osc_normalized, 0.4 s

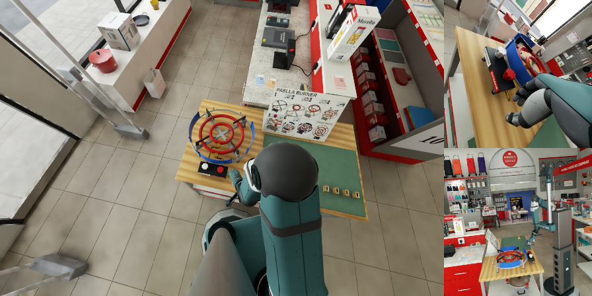R 59 385 113, 10 0 -99, -12 99 -1, 28, tips 15 25 125, 21 68 125, 4 68 125. Base. Head 77 66. Camera -47 232 921, 9 40 -91, 98 -22 0

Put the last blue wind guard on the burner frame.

[0.000, 0.000, 0.000, 0.000, 0.000, 0.000, 0.42, 0.000, 0.000, 0.000, 0.000, 0.000, 0.000, 0.000, 0.000, 0.000, 0.000, 0.000, -0.333, 0.000, 0.000]
